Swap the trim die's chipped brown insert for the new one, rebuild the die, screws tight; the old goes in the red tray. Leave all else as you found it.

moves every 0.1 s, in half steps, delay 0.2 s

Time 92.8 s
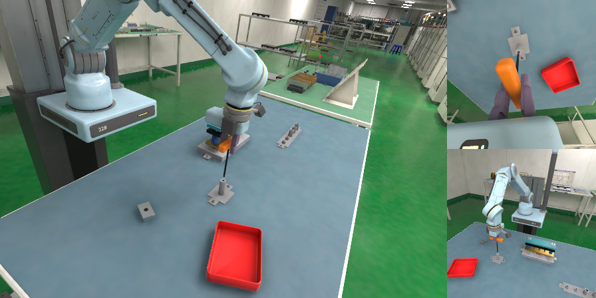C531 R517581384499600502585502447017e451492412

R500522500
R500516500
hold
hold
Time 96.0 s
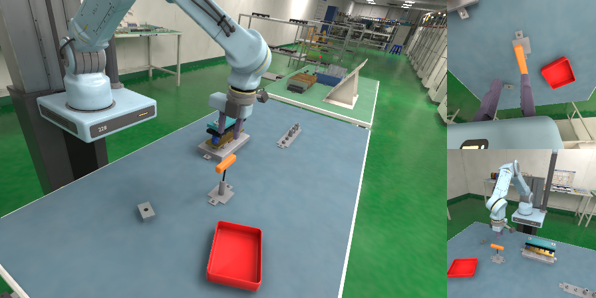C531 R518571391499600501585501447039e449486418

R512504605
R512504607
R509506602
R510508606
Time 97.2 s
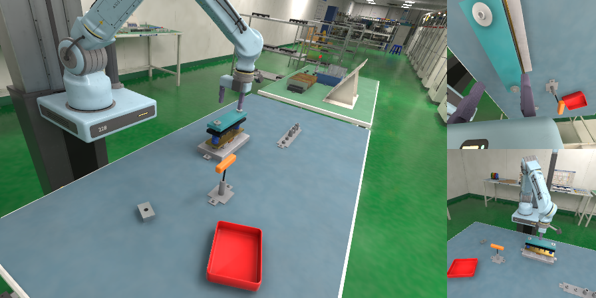C531 R524578452500600500585500447066e458481445

R500512500
R500506500
hold
hold
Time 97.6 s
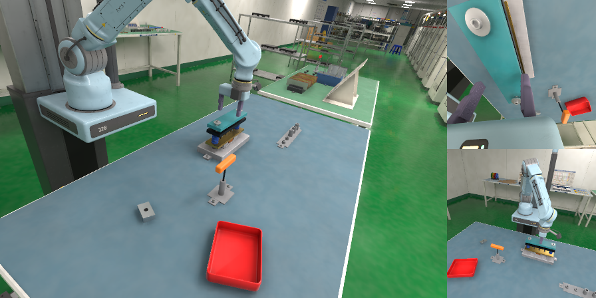C531 R525585453500600500585500447066e461484445

hold
R500514498
R500528498
R498532500
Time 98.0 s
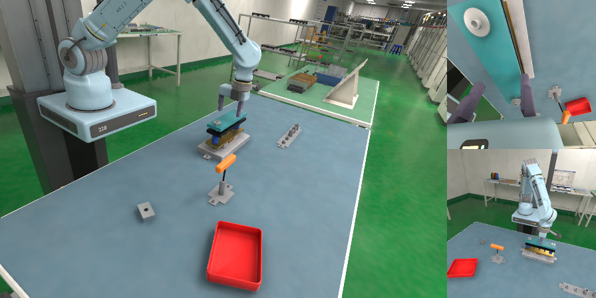C531 R525585453500600500585500447066e461484445

R496524502500500500460
R496512502500500500460
R498504502500500500460
R500500500500500500460
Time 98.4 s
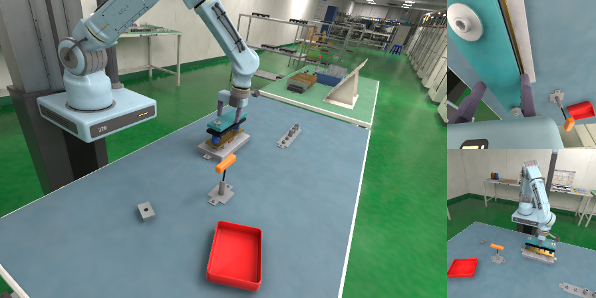C531 R524591453499600500585500447060e464486445

R500500500500500500490
R500500500500500500490
R500500500500500500490
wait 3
R500488500
R500472500
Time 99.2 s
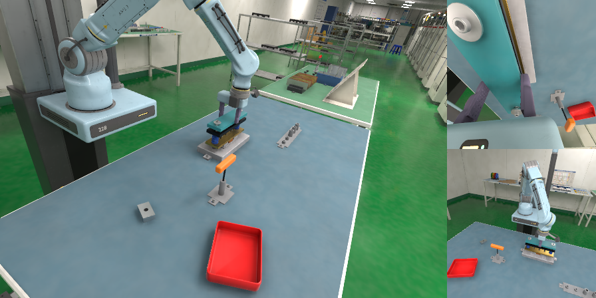C531 R524591453499600500585501447056e464486445

R496446502
R488432503
R467450510
R447488516e470472501
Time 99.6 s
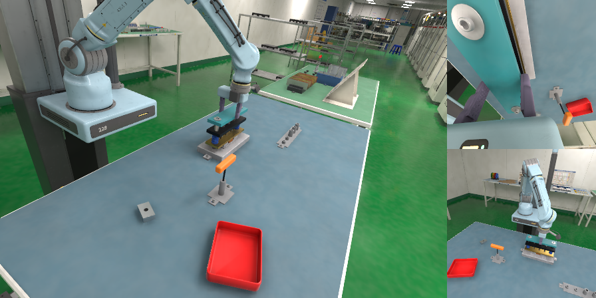C531 R523585453500600500585500447056e462484445

R436522519500500500500e482482500
R434542518e492492505
R436552519
R440556519
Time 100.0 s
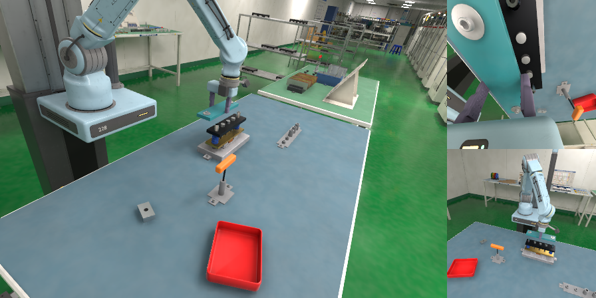C531 R512585456501600499585499447056e455477446

R443560516
R447566514
R457570511
R467572510
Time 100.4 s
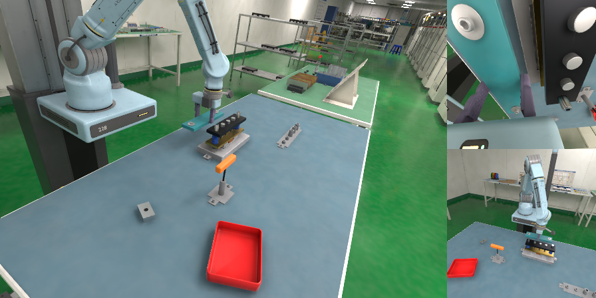C531 R500599460501600499585499447056e457478450

R481560506
R488546503
R496530500
R498516500
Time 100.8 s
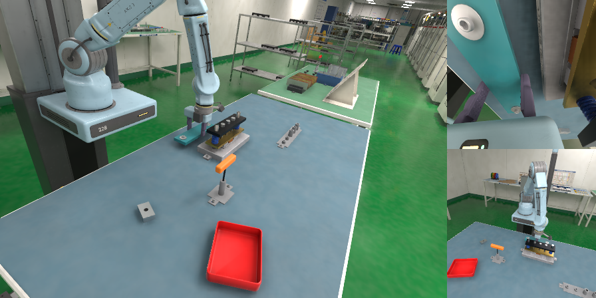C531 R494615462501600499585499447056e466486456

R498506500
hold
hold
R500494500500500500500
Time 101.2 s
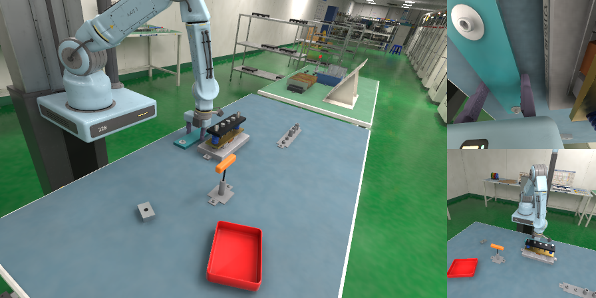C531 R494618462500600500585500447056e469490456

hold
hold
hold
hold
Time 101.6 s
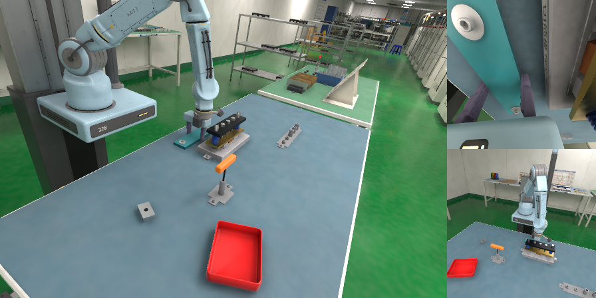C531 R494618462500600499585500447056e469490457

R500500500500500502510
hold
hold
R498500500500500500500
hold
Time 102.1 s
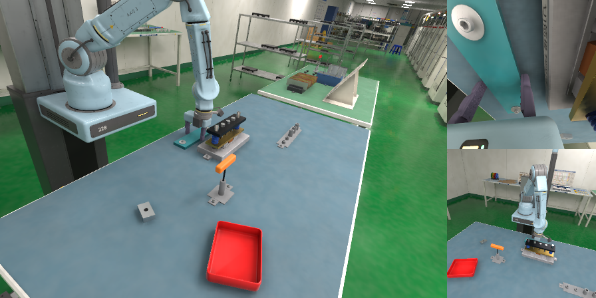C531 R494618462500600499585500447066e469490456

R502492500500500498500
R506478497
R508448497
R512424497
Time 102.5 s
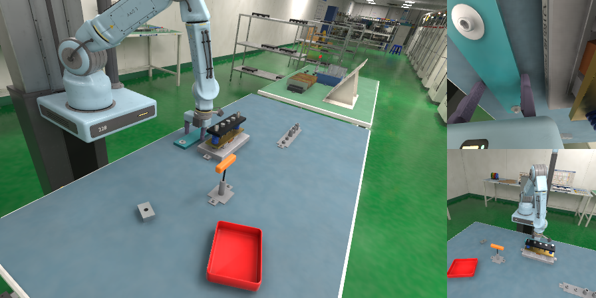C531 R494618462500600499585500447066e469489456

R521410494
R537412490
R557420484
R570434480e487494471
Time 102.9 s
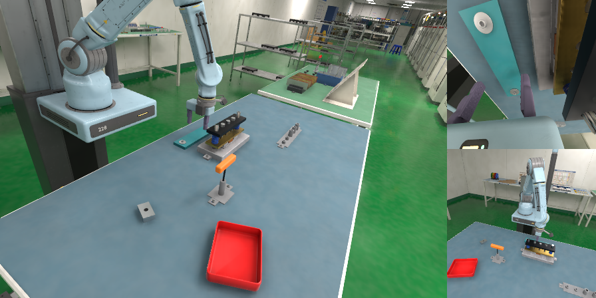C531 R497603461501600499585499447066e460480453

R582450477500500502500
R586466474
R576488479
R561506483
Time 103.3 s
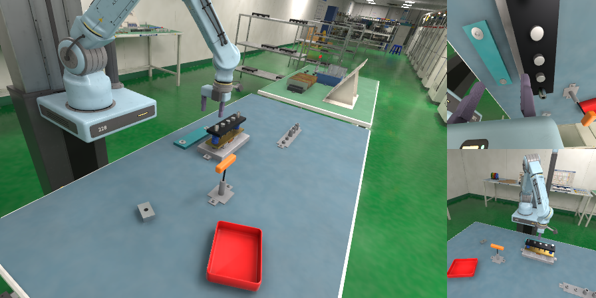C531 R511588456500600500585500447066e456478447

R537518490
R515522494
R504518498
R500508500
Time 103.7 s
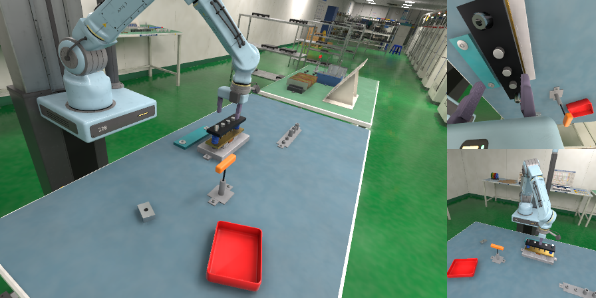C531 R524588453499600500585501447066e463485446

hold
hold
R500502500
hold
